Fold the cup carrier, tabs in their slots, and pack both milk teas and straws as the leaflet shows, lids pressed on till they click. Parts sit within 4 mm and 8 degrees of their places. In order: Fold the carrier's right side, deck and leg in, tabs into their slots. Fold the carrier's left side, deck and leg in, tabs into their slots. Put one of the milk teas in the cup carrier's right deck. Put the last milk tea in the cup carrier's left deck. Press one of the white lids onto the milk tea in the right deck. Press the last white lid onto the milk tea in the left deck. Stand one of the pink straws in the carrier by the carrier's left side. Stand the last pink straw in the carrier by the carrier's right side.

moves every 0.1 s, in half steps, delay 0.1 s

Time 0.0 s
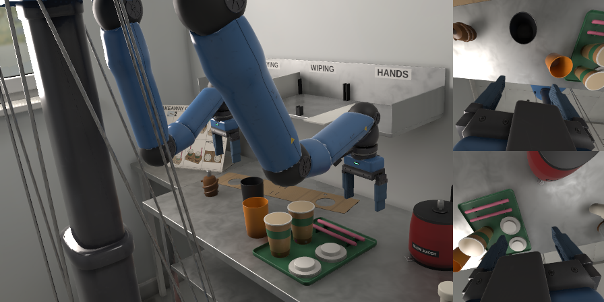C518 R576629525500600500553500415094e521574468 L487616602500600500553500415094e443583541

hold
R499494501501500499500 L504502499500500497500
R497488503504498496500 L514506498499498493500
R497478505506496492500 L529514496497496487500
R495470507508494491500 L544522493496494480500
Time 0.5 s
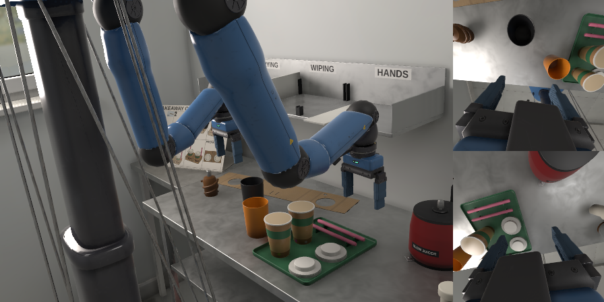C518 R575627526503600503554501416094e519575466 L491618602505600499554496416094e443583540

R494464508511494488500 L560526490495494473500
R492458509511492485500 L573528489493492468500
R491454511512492484500 L574516488495492470500
R492452512514492482500 L567492486497494473500
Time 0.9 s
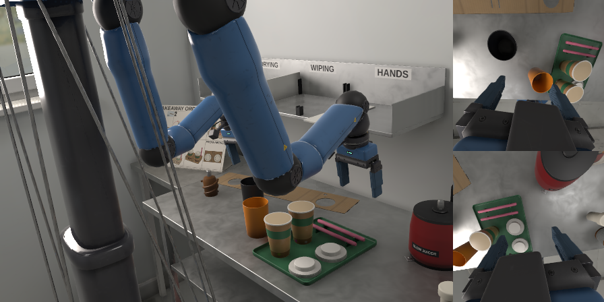C518 R574617528514598512559501419094e514577463 L505623600526596495556481420094e443583540

R492452512512492484500 L559460485499496477500
R491452511512492484500 L552432483497496479500
R491452511512492484500 L554416482494494476500
R492452512512492484500 L558414481493494471500
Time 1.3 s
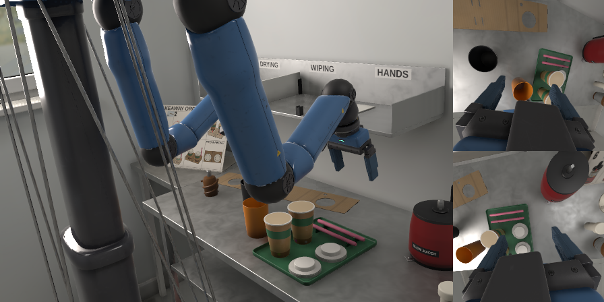C518 R572607531525594522564501423094e510579460 L518610596543590495555469423094e445582541

R492452512514492485500 L562416480490494471500
R492454512514492485500 L559414480489492472500
R491458511511492485500 L556416482489492472500
R492464509509494486500 L552422483492494473500
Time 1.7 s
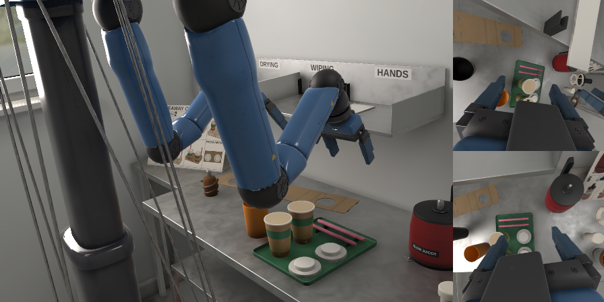C518 R570597533534588533569500428094e507580457 L531591592561579491551452429094e448582544

R495474507508496491500 L541436485494496478500
R497484503506496495500 L528456489495496486500
R499490501 L517476495498498491500
L507492499
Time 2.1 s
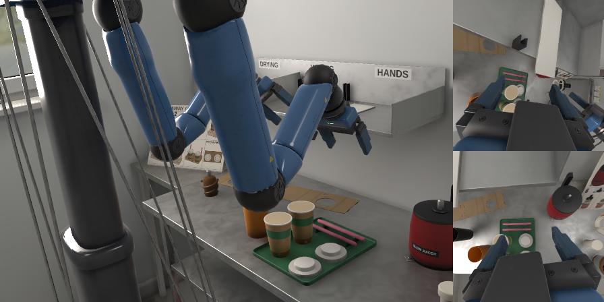C518 R569593534537585538571500429094e506581456 L538581589570571491547444432094e450581545

L500498500
hold
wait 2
B500501500
B500505501
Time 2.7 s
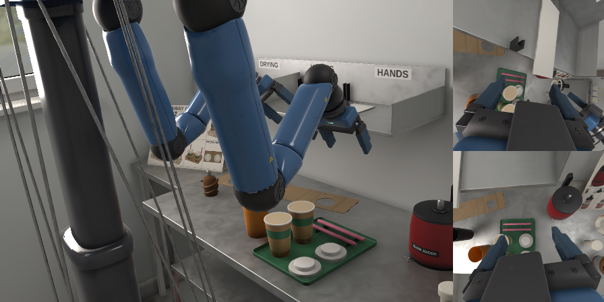C518 R569592534537585538571500429094e506581456 L538581590570570491547444432094e450581545

B499514503
B498523504
R494498508 B498532505
B498539507
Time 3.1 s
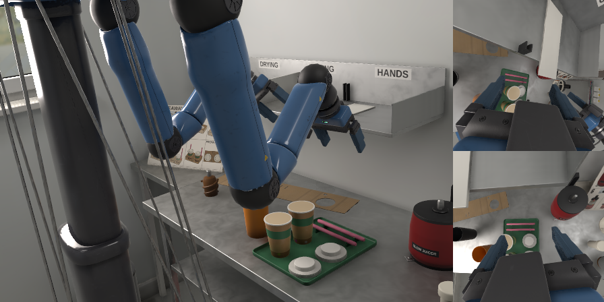C518 R564593542536585538572501430094e500581464 L532581597570571492548445432094e444581553

B497545508
B497548509
B497551509
B496551509
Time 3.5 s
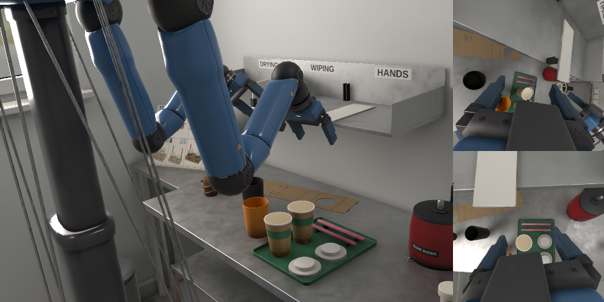C518 R549592564536585539573500432094e488581483 L515581618571570493550444433094e429581570

B496550509
B497547509
B498543508
B498536506
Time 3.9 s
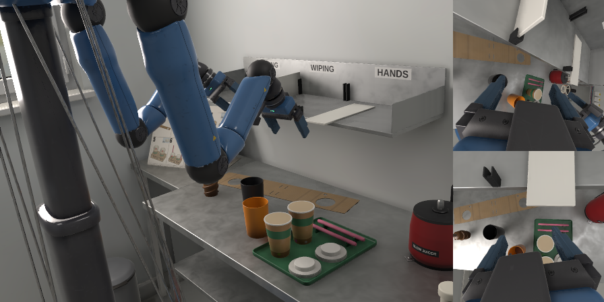C518 R534592584535585540575500434094e476581501 L499581636571570495551444435094e414581586

B498529505
B498520504
B499511502
hold
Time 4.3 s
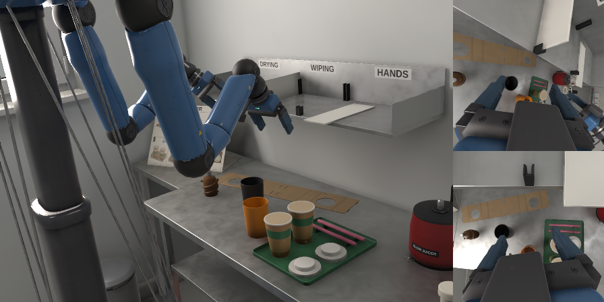C518 R527592593534585540576500435094e470581509 L491581645571570496552444435094e407581593

hold
hold
hold
hold
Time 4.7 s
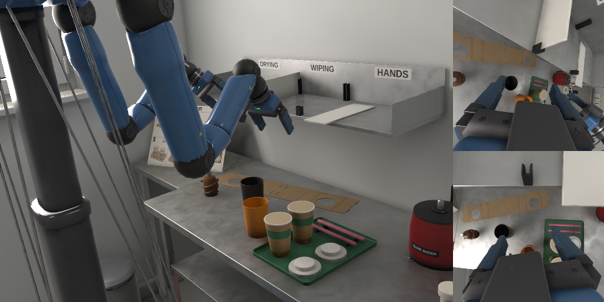C518 R528592591534585540576500435094e470581509 L492581644571571496552444435094e407581593

hold
hold
hold
hold
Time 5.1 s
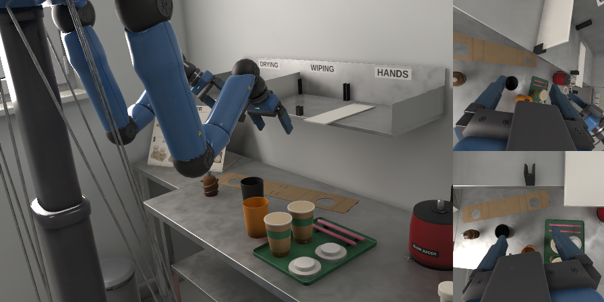C518 R527592592534585540576500435094e470581509 L491581645571570496552444435094e407581593

hold
R500504500 L500504500
R498514501e500514500 L498514501e500514500
R498524501e501528502 L498524501e501528502
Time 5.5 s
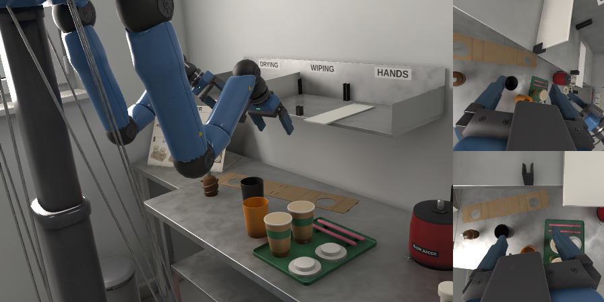C518 R527594592534585540576500435094e470582508 L492582644571571496552444435094e407582593

R500532500e501536502 L500532500e501536502
R500540500e499538498 L500540500e499538498
R502550499e496540495 L502550499e496540495
R502550499e498540497 L502550499e496540495
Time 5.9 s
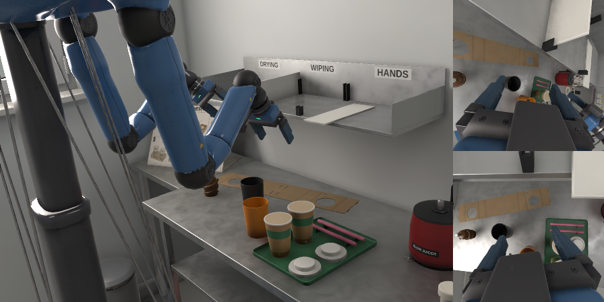C518 R527602592534585540576500435094e470588508 L492590644571571496552444435094e407588593

R499542498e499540498 L499542498e499540498
R497538500e500540500 L497538500e500540500
R498536501e501540502 L498536501e501540502
R500538500e501540502 L500538500e501540502
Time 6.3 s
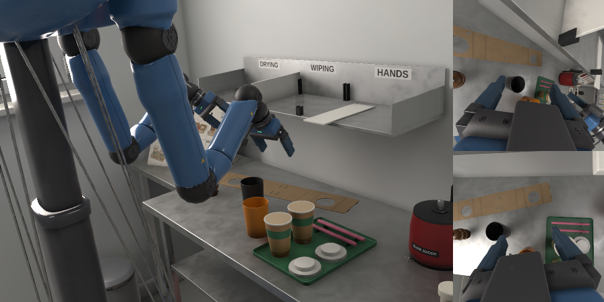C518 R527612592534585540576500435094e469599508 L492601644571571496552444435094e407599593

R500540500e500540500 L500540500e500540500
R500540500e500540500 L500540500e500540500
R500540500e500540500 L500540500e500540500
R500538500e500540500 L500538500e501540502
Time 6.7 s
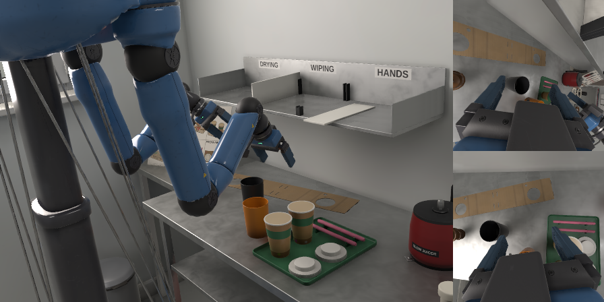C518 R527620592534585540576500435094e469606508 L492609644571571496552444435094e407606593

R500538500e500540500 L500538500e500540500
R500536500e501540502 L500536500e501540502
R500538500e500540500 L500538500e500540500
R500538500e500540500 L500538500e500540500
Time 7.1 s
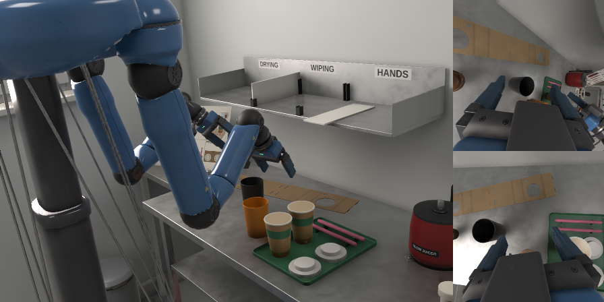C518 R527630592534585540576500435094e469617508 L492618644571570496552444435094e407617593

R499542498e500540500 L499540498e499540498
R499540498e500540500 L499540498e499540498
R500538500e500540500 L500538500e500540500
R500538500e500540500 L500538500e501540502
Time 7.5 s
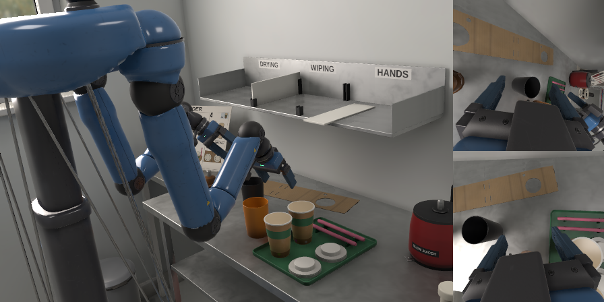C518 R527639592534585540576500435094e469626508 L492627644571570496552444435094e407626593

R500538500e500540500 L500538500e501540502
R500532500e502540503 L500534500e502540503
R500522500e504536505 L500524500e504536505
R500512500e502520503 L500512500e502520503
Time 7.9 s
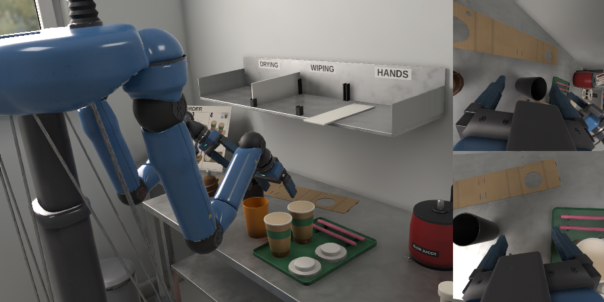C518 R527646592534585540576500435094e470634509 L492634644571570496552444435094e407635593

R500504500
hold
hold
hold
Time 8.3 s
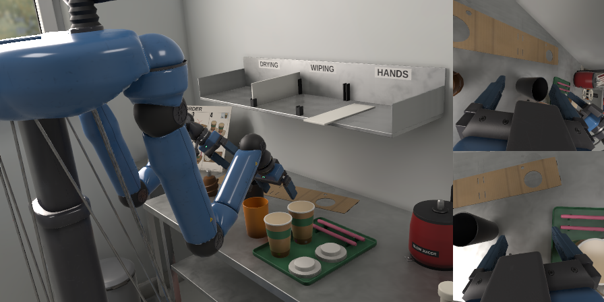C518 R527646592534585540576500435094e470635509 L492635644571570496552444435094e407635593

hold
R515504506500500500486 L515506504500500500460
R531510514 L534514509500500500460
R548514521 L558522517500500500460
R565518529 L574528522
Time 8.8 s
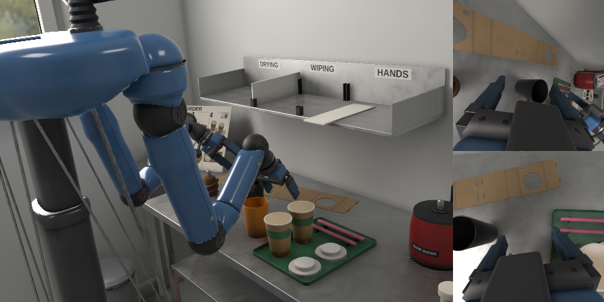C518 R532648594534585540576500435084e473634512 L497637646571571496552444435091e411634596

R575522533 L587532525500500500460
R579522535 L591534527498500501460
R579520535 L593534527500500500460
R579520535 L593534527500500500460
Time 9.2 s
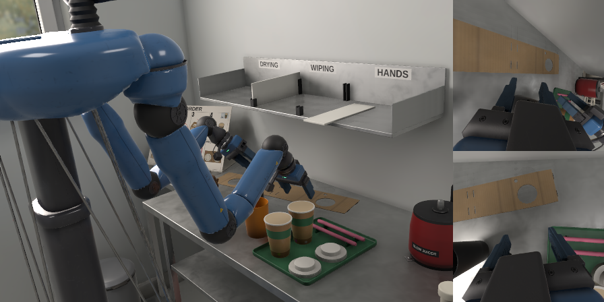C518 R548653601534585540576500435080e483629520 L516644651570571495552444436034e422629603

R579522535 L592534526
R579522535 L592534526500500500500
R579520535 L592534526500500500500
R578518534 L593536523
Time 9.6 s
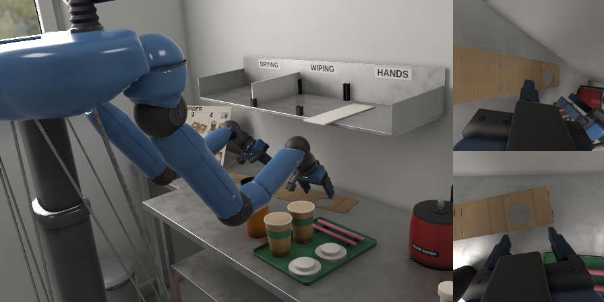C518 R566658609534585540576500435080e494620529 L536652657570571494552444436000e436620611

R572516528 L584540512
R560514523 L574544502
R545508516 L552540493503498498500
R531504511 L530532487505496496500
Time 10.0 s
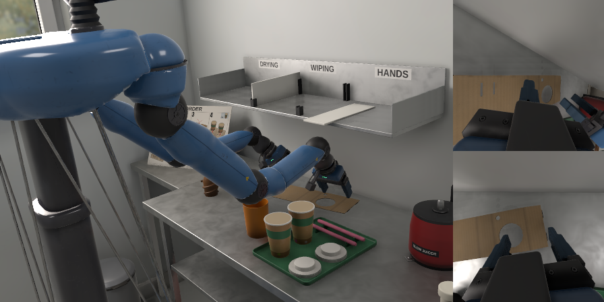C518 R581661615534585540576500435080e505610536 L554662659570571494552444436000e449607616

R515502506 L513520490
L505506496
R500498500
hold
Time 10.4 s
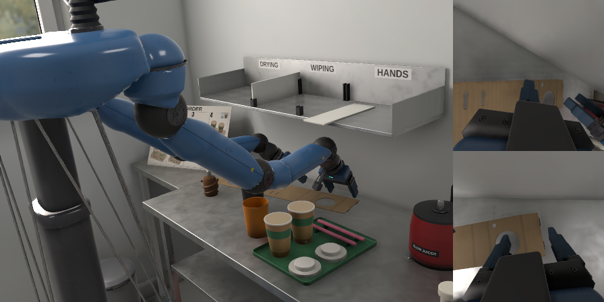C518 R584662616534585540576500435080e507607537 L557665657571570496552444435000e451606615

hold
R500512500
R500528500
R500538500
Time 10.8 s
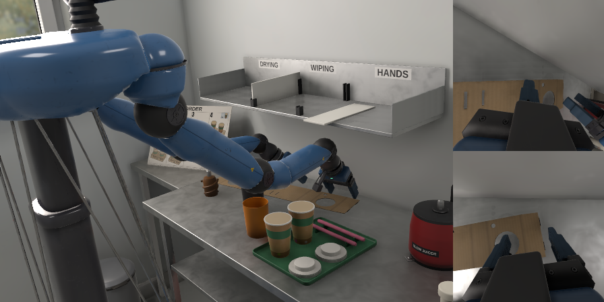C518 R584665616534585540576500435080e507607537 L557665657571570497552444435000e451606615

R500540500
R499536498
R499526498
R500514500 L499498498
